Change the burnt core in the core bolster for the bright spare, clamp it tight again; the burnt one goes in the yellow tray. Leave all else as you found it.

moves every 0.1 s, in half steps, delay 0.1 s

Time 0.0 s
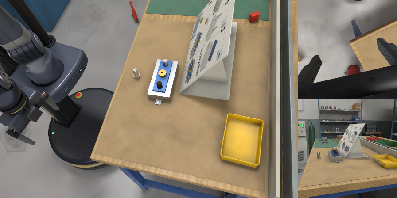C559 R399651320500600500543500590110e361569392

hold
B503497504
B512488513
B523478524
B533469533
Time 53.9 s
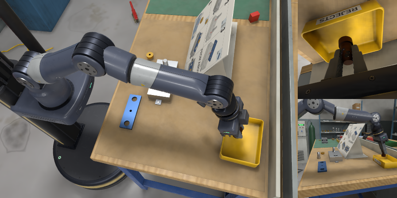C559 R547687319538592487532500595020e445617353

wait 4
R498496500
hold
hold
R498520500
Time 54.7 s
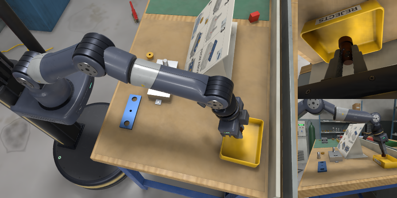C559 R547687320538591487532500595020e445617353

R498542502
R498550500
R498544500
R498530500
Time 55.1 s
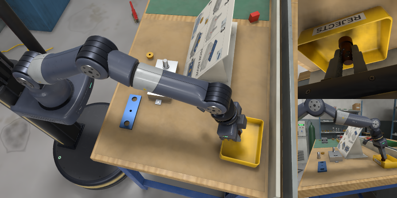C559 R547697320538592487532500595020e447620352

R498514502500500500518
hold
R496502501500500500500
hold
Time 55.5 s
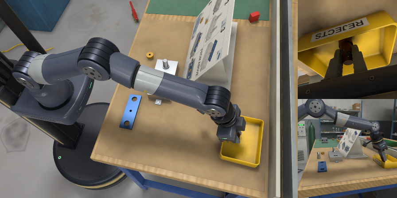C559 R547698320539591487532500595020e447621352

hold
hold
R498500500
hold
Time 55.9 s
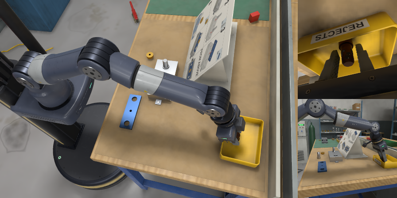C559 R547699320538591487532500595038e447621352

hold
hold
R494470501
R487440504
R472412511
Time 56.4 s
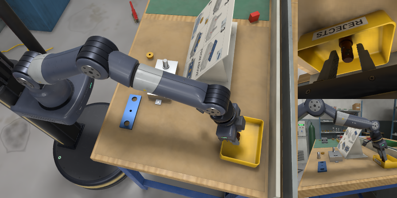C559 R545691320538591487532500595038e445617353

R454406520500500500503
R423430535503494507500
R398468549504488513500
R388488560504486515500
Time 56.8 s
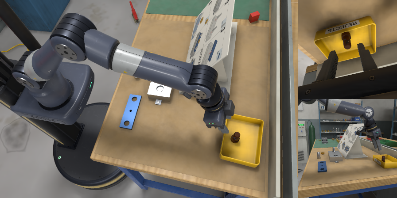C559 R527678329534593490527500596041e433598358

R387496566504488515500
R388500570504488513500
R394502573504488513500
R397502582504486515500
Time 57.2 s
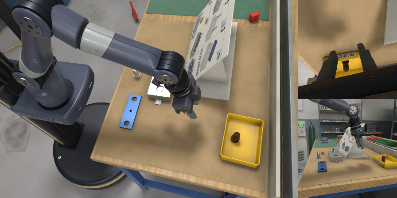C559 R504678344526596495518500598041e418583365

R400500586503482517500
R405500589503480517500
R409500592501480516500
R414500597502480514500
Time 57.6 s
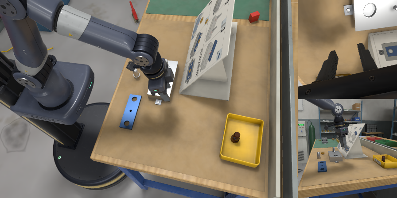C559 R485678361517599498505501600041e405575373

R418500598502480514500
R420502602501480516500
R424502600500482514500
R424506599500480514500
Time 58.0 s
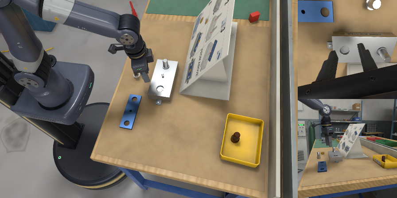C559 R468679383507600500491501600041e395571380

R427514591500480514500
R453530561500488510500
R477540528
R492530509
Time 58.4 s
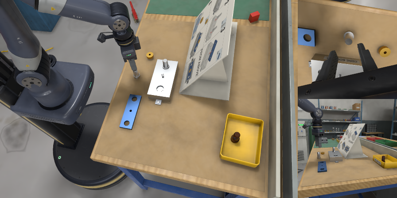C559 R457685396500600499481501598041e394571384

hold
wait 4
R500500498
hold
hold
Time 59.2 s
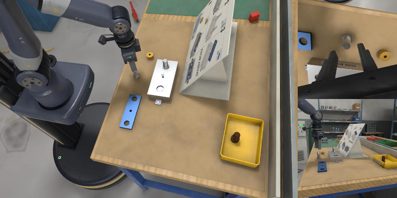C559 R457686396500600500481500598041e395571384

hold
R498516498
R498532498
R500542500
R500544500
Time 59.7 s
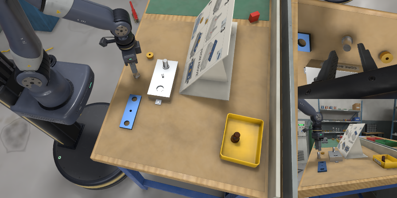C559 R457692396500600500481500598041e399573385

R498540498
R498532498
R498520500
R498510500
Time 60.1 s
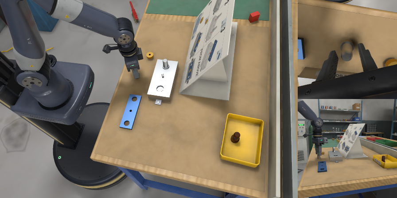C559 R457699396500600500481500598041e405575386

hold
R500500498
R500498498500500498460
hold
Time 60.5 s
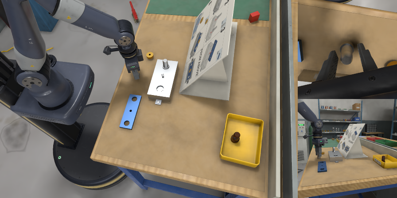C559 R457700396500600500481500598037e405575386

hold
hold
hold
hold
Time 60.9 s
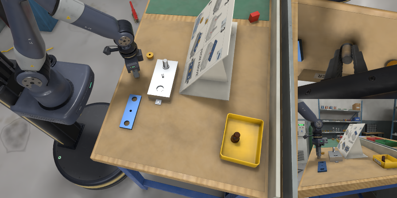C559 R457700396500600500481500598020e405575386

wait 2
R498474500
R500446498
R510418490
R523406475500496502500
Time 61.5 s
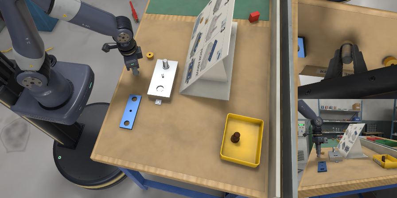C559 R457692396500600500481500598020e398572384

R544420455500482502500
R566446436500468500500
R578476426500462500500
R580498425500462500500
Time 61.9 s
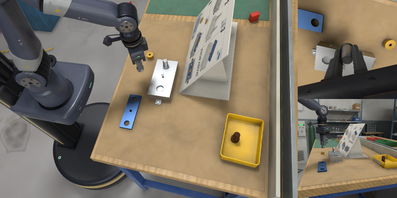C559 R469677385500600500465500594020e400573380

R566526436500470500500
R544548457498482498500
R522556477498492498500
R505546495
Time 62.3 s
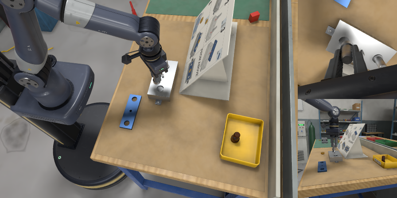C559 R482684374500600500448500585020e413579377

R498528500500500500500
hold
hold
hold
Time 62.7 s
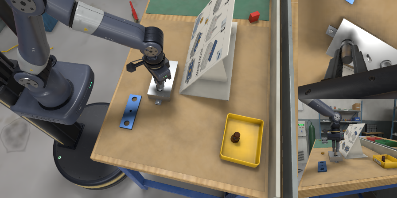C559 R482689373500600500447500585020e415580376

hold
hold
R496498501
hold
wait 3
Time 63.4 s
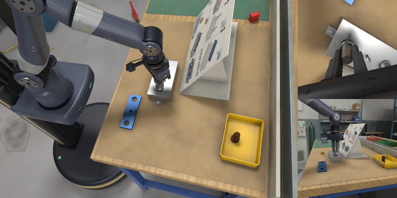C559 R482689374500600500447500585020e415580377

R500500498
R500504498
R498506498
R498506498
R498506500
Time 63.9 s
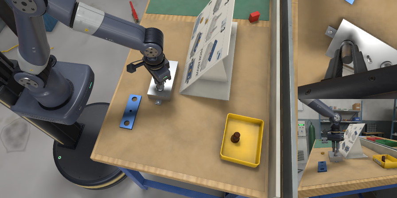C559 R482691373500600500447500585020e416580376

R498506500
R498506500
R498506500
R498508500
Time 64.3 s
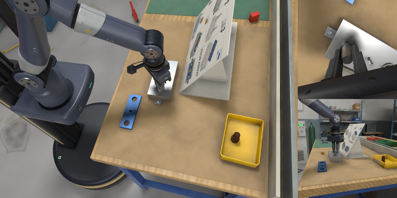C559 R482693373500600500447500585020e417581376

hold
hold
hold
R498500500500500500514
hold
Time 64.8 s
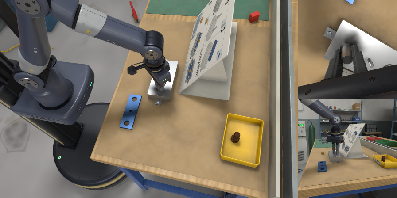C559 R482693373500600500447500585020e417581376

hold
hold
hold
hold
R498482498
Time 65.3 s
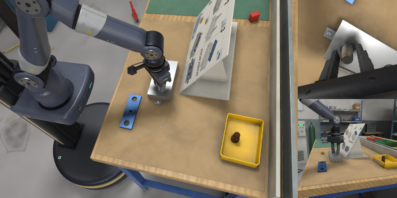C559 R482693373500600500447500585034e417581376

R498454498
R480440486500486498536
R445448466500462500500
R414464447500440500500
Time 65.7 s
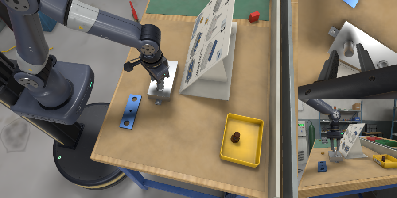C559 R477683370500600500437500577046e408576376

R397484436500428500500
R395508435500426500500
R410532446500434502500
R437548463500454502500
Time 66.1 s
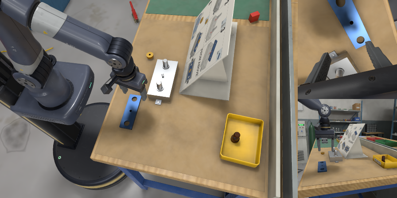C559 R456684357500600500406500535070e394571373

R469556480500478500500
R489546492
R496524497
hold
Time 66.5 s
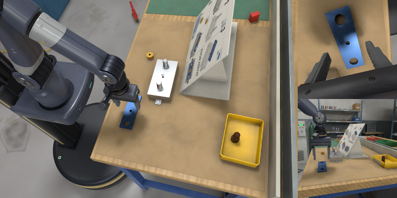C559 R452693354500600500403500525070e397572370

hold
R500498500
hold
hold
R502500500
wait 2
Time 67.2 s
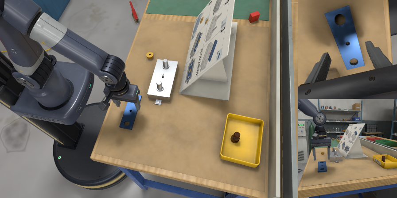C559 R453693354500600500403500525070e398572370

hold
R498520500
R496540499
R496548499500500502500
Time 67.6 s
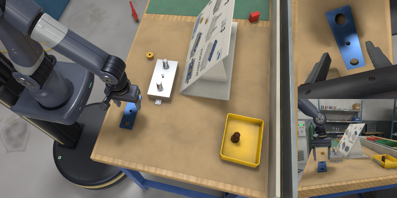C559 R452697354500600500403500525070e401574369

R496542499
R498528500
R498512500
hold
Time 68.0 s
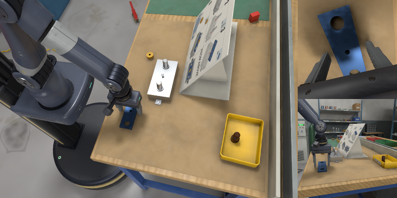C559 R452704354499600500403499525070e406576368

hold
R500500500500500500460
R500500500500500500460
R498498500500500498460
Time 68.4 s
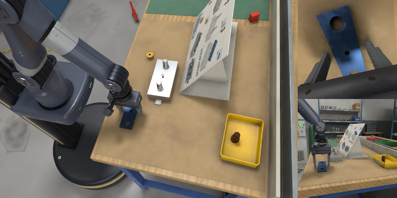C559 R452705354499600500403499525062e407576368

R498498500500500498460
R498500500500500500460
R498500500500500500490
R498500500500500500490
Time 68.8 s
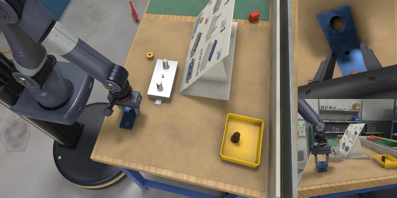C559 R452704354500600500403500525050e406576368

R498500500500500500490
hold
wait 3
R500468500
R500434500
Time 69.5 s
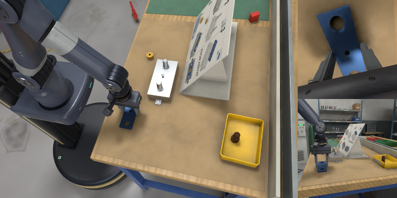C559 R452700354500600500403500525050e404575368

R504402503
R512384510
R542408538
R574452568
